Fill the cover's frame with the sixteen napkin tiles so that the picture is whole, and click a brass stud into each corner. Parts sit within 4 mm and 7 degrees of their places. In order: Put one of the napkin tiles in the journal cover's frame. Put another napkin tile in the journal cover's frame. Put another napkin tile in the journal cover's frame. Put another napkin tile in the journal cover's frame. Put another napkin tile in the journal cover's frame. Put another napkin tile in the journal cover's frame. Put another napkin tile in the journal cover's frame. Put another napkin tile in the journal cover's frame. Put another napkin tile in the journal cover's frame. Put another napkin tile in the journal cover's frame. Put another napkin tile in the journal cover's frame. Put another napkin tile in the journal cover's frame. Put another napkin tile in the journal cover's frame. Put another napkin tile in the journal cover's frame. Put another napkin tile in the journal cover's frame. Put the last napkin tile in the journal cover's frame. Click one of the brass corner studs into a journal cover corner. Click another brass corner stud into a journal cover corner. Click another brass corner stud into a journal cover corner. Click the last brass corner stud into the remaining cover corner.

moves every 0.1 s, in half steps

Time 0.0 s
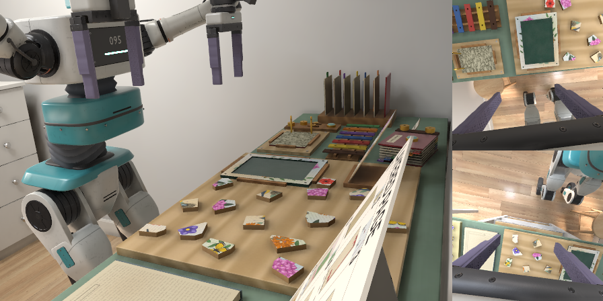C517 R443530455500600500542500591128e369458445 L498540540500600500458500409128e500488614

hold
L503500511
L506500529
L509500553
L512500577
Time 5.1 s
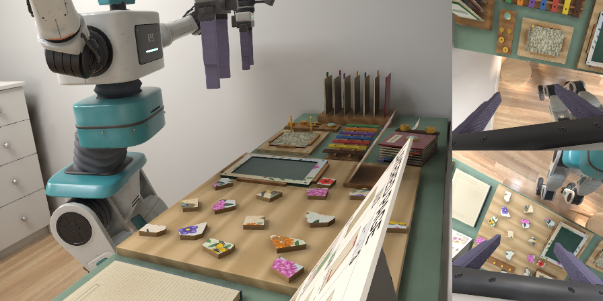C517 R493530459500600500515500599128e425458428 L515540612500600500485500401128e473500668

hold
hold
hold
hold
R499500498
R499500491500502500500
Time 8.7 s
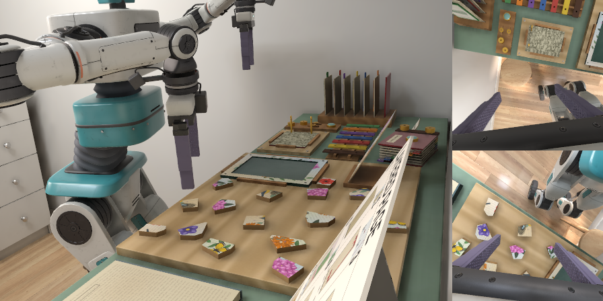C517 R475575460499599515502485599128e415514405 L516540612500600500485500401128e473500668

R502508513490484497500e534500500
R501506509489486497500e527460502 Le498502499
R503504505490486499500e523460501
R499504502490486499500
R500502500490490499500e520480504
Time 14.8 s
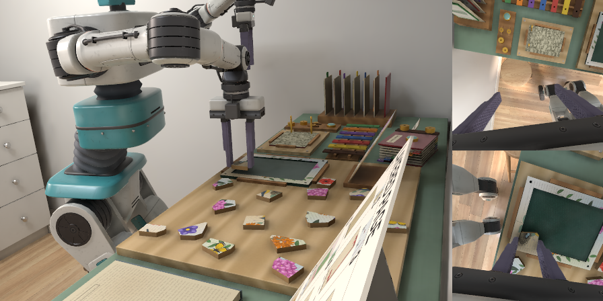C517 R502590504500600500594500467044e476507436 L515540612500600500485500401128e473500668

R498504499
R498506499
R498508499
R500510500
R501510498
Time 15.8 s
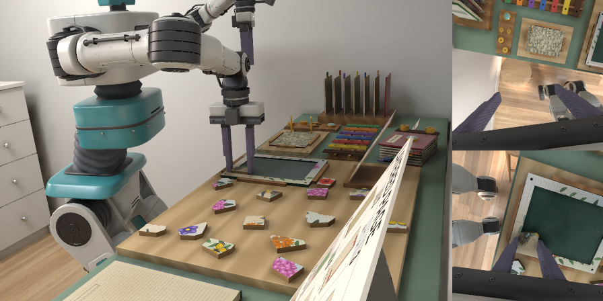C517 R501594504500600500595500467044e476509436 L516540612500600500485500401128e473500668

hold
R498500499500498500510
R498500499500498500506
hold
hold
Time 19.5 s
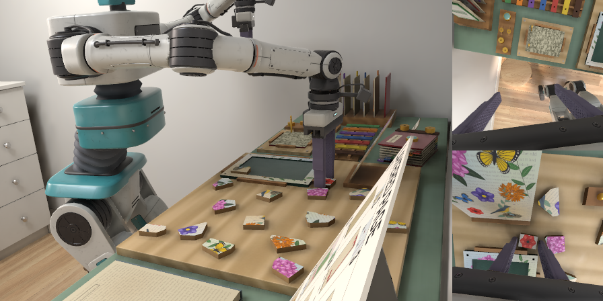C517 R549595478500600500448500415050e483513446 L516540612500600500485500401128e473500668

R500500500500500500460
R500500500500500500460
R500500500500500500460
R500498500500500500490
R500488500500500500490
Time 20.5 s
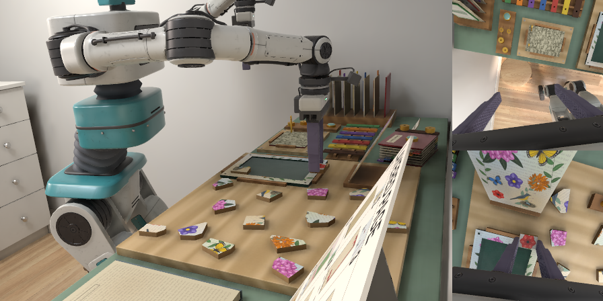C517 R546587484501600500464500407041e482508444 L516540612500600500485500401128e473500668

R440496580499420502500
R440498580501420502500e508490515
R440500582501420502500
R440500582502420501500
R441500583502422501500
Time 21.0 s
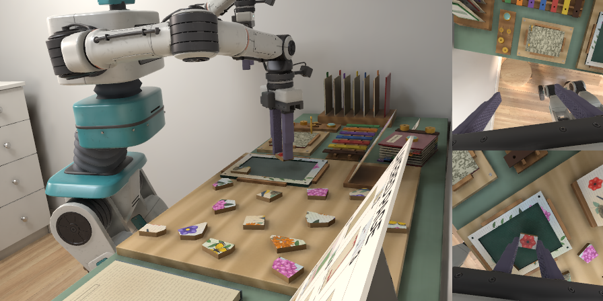C517 R527586509500600500546500411041e484506448 L516540612500600500485500401128e473500668

R442500581502424501500
R447500572500430500500
R457502560500440500500
R470510543501458502500
R482518526501476502500
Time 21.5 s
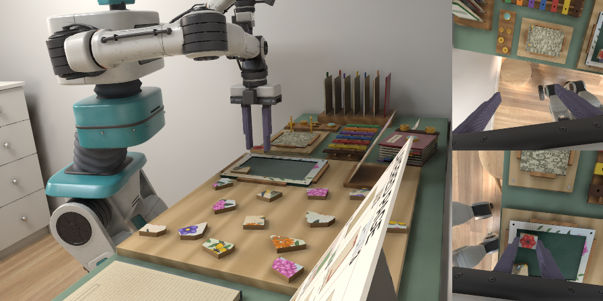C517 R514587527500600500589500454041e488507458 L515540612500600500485500401128e473500668

R492518512500488500500
R497516503
hold
hold
hold
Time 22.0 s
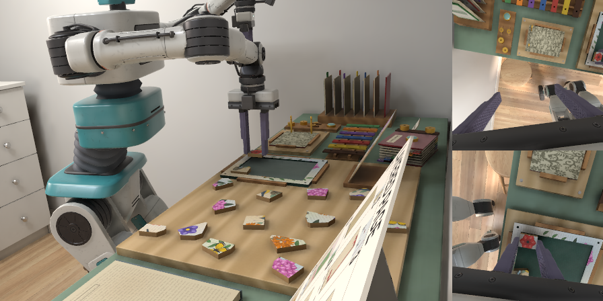C517 R513591528500600500591500459041e489509459 L516540612500600500485500401128e473500668

R501502498500502500500
R501504496
R501506496
R501508498
R500510500
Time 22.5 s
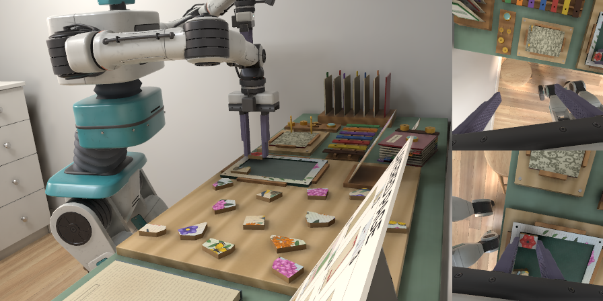C517 R513592528500600500591500458041e489510458 L516540612500600500485500401128e473500668

R500510500
R500508500
hold
R499502502
hold
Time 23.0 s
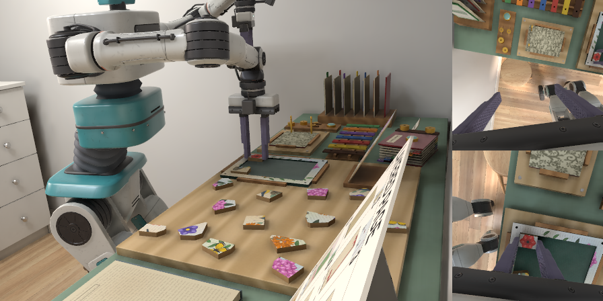C517 R513594528500600500591500458041e489511459 L516540612500600500485500401128e473500668

R499502502
R499500502500500500510
R499500502500500500506
hold
hold
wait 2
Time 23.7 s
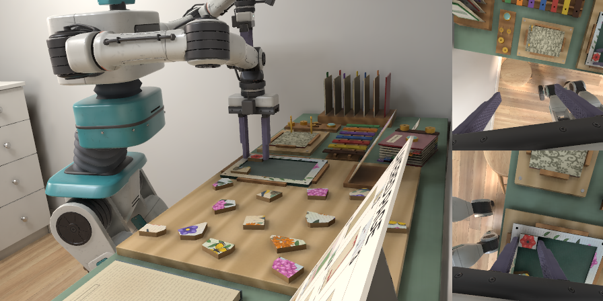C517 R513594528500600500591500458047e489511459 L516540612500600500485500401128e473500668

hold
hold
R500490500
R501478496500500500513
R501468475
R501464448
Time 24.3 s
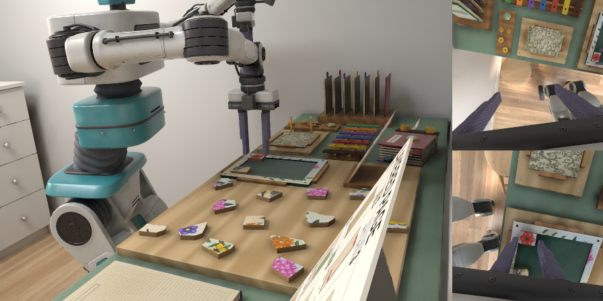C517 R513589526500600500591500458048e488508457 L516540612500600500485500401128e473500668

R501476413500498500500
R504492384500496500500e453488408
R504500371500496500500e441490405
R501500373499496502500
R503500373499496502500
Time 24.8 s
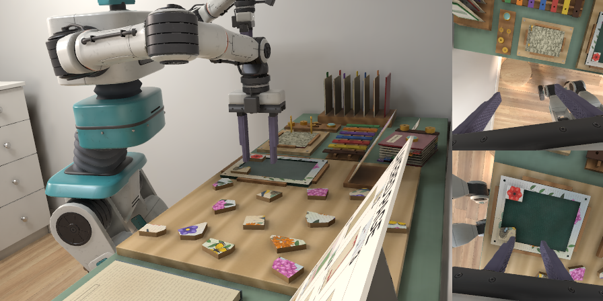C517 R514586495500600501592500461060e474506433 L515540612500600500485500401128e473500668

R504500371499496502500
R504502371498496499500
R503502373498496499500
R503500373498496501500
R503500373498496501500e442496465
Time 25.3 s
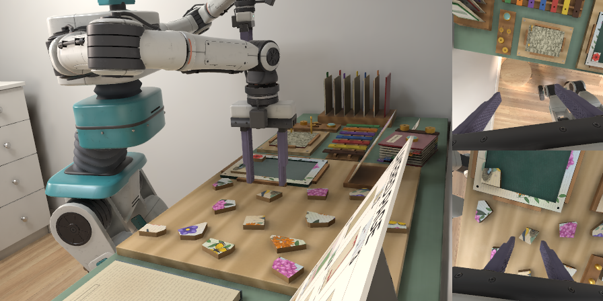C517 R514586460500600501593500464060e454508416 L515540612500600500485500401128e473500668

R505500374500496500500
R505500374500496500500
R503500373498496499500
R503500373498496499500
R504500371498496499500
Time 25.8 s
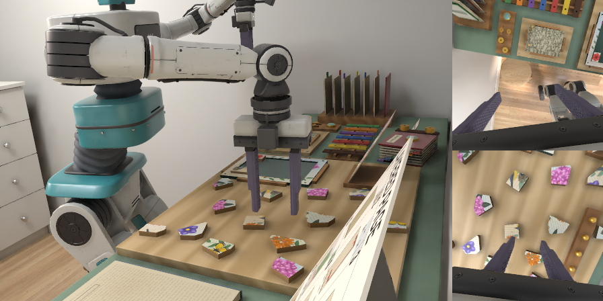C517 R515586424500600501595500468060e442509410 L515540612500600500485500401128e473500668

R505500374498496499500
R505500389498496499500
R503502407
R503512434498498499500e513498506
R504520459498498499500
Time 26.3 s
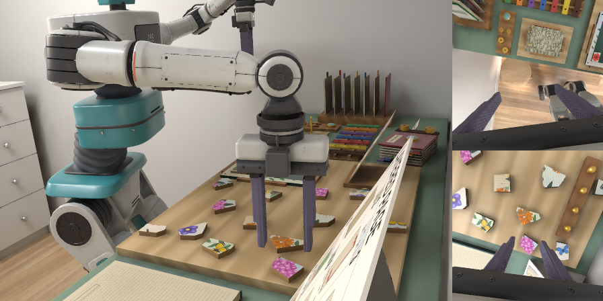C517 R515588396500600501596501470060e443510411 L515540612500600500485500401128e473500668

R504520480
R501518496
hold
hold
hold
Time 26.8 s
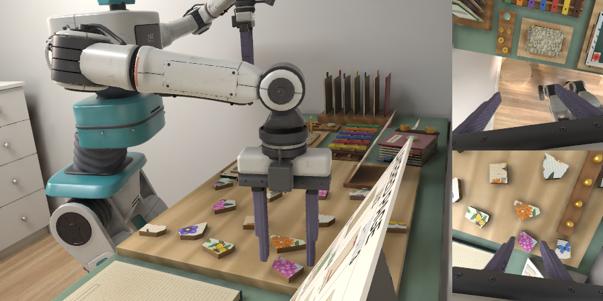C517 R516591393500600500596500471060e444511411 L516540612500600500485500401128e473500668

R500510500
R501518498
R500518500500498500500
R502512501
R500508500
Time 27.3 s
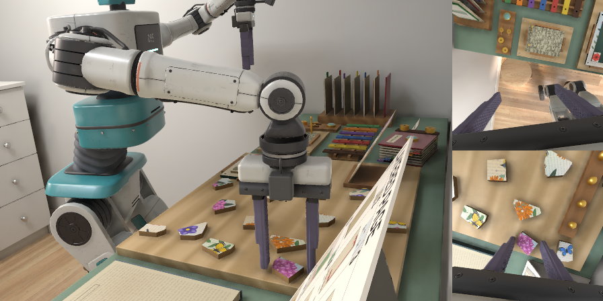C517 R516595393500600500596500472060e444512411 L516540612500600500485500401128e473500668

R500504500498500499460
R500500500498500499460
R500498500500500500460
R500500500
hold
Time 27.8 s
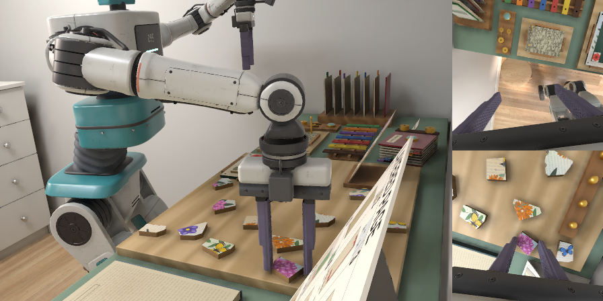C517 R516595393500600500596500472047e444513411 L516540612500600500485500401128e473500668

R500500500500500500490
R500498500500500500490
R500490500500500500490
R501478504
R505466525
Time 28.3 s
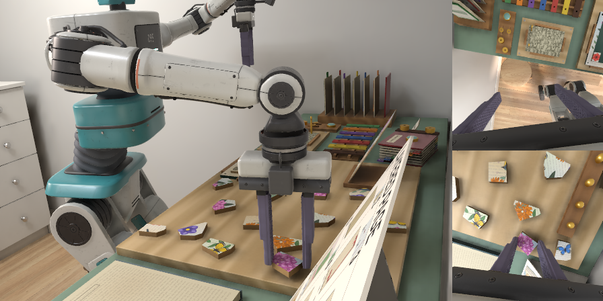C517 R516592394500600500596500471047e444512411 L516540612500600500485500401128e473500668

R514462550500496500500
R522474586500492500500
R528486615502492501500
R531496626502490501500
R532500627502490501500e547492523
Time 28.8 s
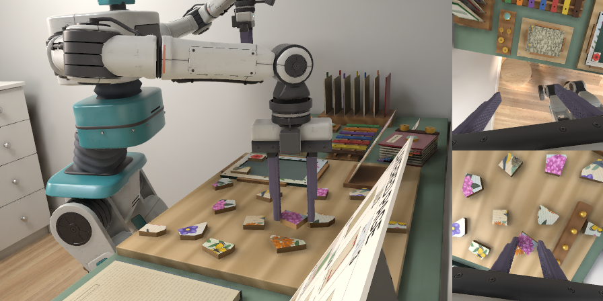C517 R522586419500600500598500478047e448509413 L515540612500600500485500401128e473500668

R532500627500490500500e552490528
R533500625500490500500e555496533
R531500624502490501500e557498538
R531500626502492501500e561496546 Le502504499
R532500627501490498500e565496555
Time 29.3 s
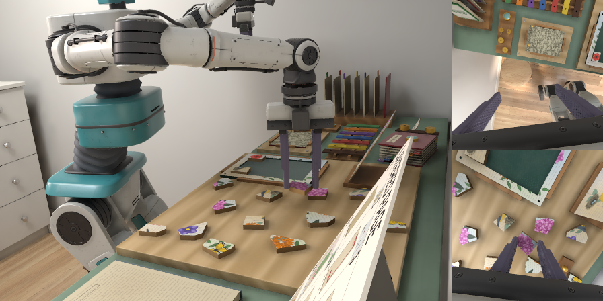C517 R532587457500600499599500488047e464508423 L515541612500600500485500401128e473500668

R532500627500490500500e564498563
R531498626502490501500
R531502624502490499500
R533500625501490498500
R532500623501490498500
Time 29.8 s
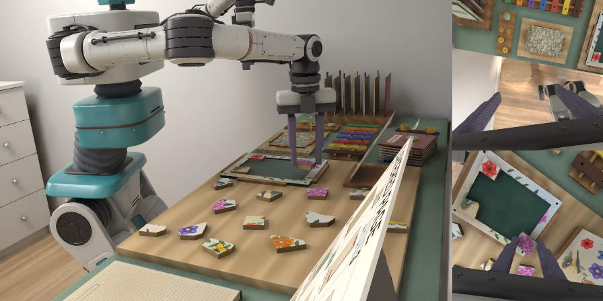C517 R542586493500600500600500498047e482508444 L516540612500600500485500401128e473501668

R529500611501492498500
R524502593501494498500
R518508566502496499500
R511516541502496501500
R505518518
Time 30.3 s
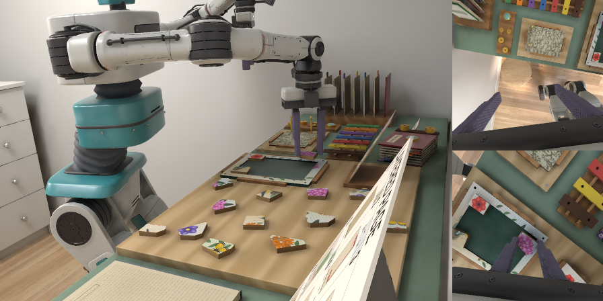C517 R547589512499600500600501503047e490511464 L516540612500600500485500401128e473501668

R501516504
R501508498501500498500
R501502498
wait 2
R500500500
R500502500
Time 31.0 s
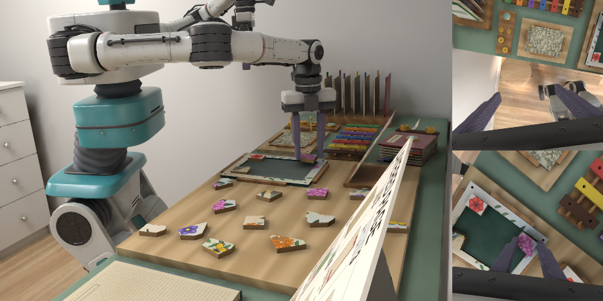C517 R547591512500600500600500503047e490512464 L516540612500600500485500401128e473501668

R500506500
R498508499
R498510499
R500512500
R500510500
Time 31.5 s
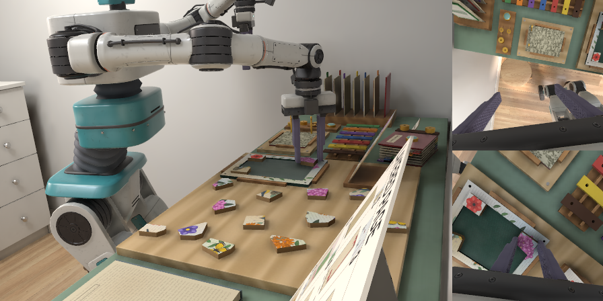C517 R547593512500600500600500503047e490513464 L516540612500600500485500401128e473501668

R500506500
hold
R502500501
hold
R502500501500500500510
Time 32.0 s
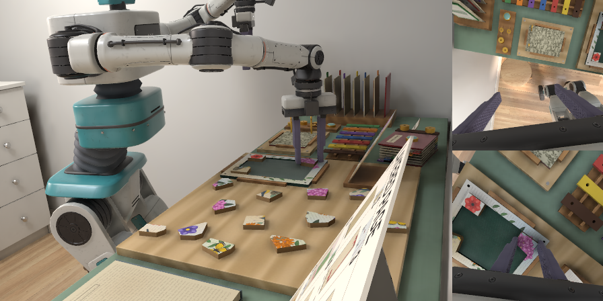C517 R547594512500600500600500503047e490514464 L516540612500600500485500401128e473501668

R500500500500500500506
hold
R500500500
hold
hold
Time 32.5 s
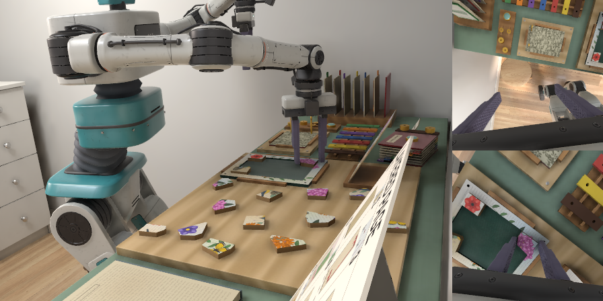C517 R547594512500600500600500503053e490514464 L516540612500600500485500401128e473501668

hold
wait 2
R500490500
R499478498500498500500
R489468482500488500500
R474466461500478500500
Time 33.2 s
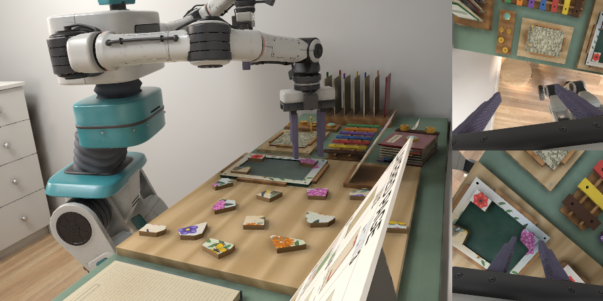C517 R545588510500600500600500509053e490511462 L516540612500600500485500401128e473501668

R460476431500462500500
R446492410500450500500e458480404
R440500402500444500500e450486403
R437502404499444502500
R438500402499444502500
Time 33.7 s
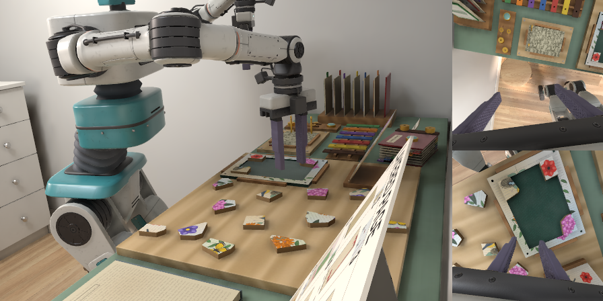C517 R530586485501600500583499555053e477507436 L516540612500600500485500401128e473501668

R440500402499444502500
R447502415499450502500
R455504428498458501500
R468512448498470501500
R480520469499482502500
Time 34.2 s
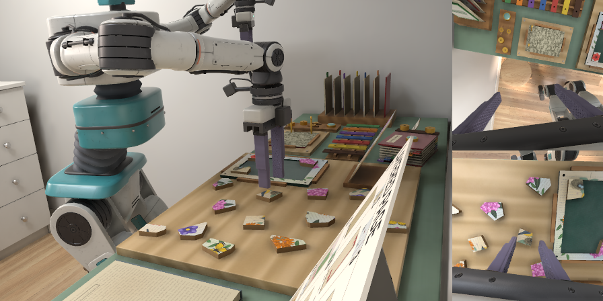C517 R517588466501600500556499583053e459508420 L515540612500600500485500401128e473501668

R490522484499492502500
R497518495
hold
R502502501
hold
hold
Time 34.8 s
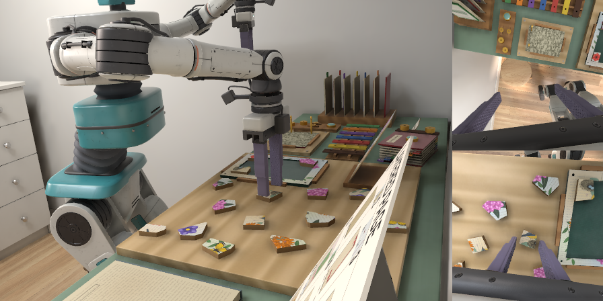C517 R517591464500600500554500584053e458510419 L515540612500600500485500401128e473501668

R500508500
R500516500
R500516500
R500512500
R500508500
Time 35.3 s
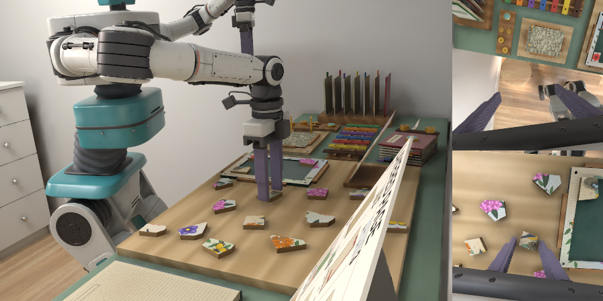C517 R517594464500600500554500584053e459511419 L516540612500600500485500401128e473501668

R500504500500500500460
R500500500500500500460
R500500500500500500460
hold
R502500501500500500460
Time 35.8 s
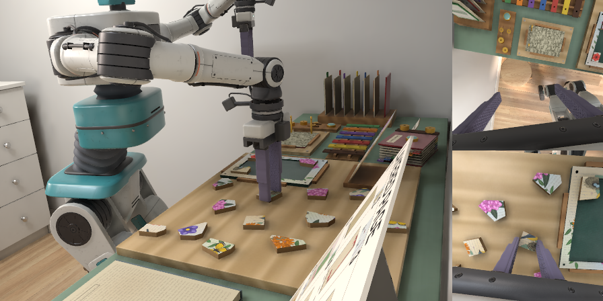C517 R517595464500600500554500584041e459511419 L516540612500600500485500401128e473501668

R500500500500500500490
R500498500500500500490
R500488500500500500490
R499476502500502500500
R497468510500516500500e503482503
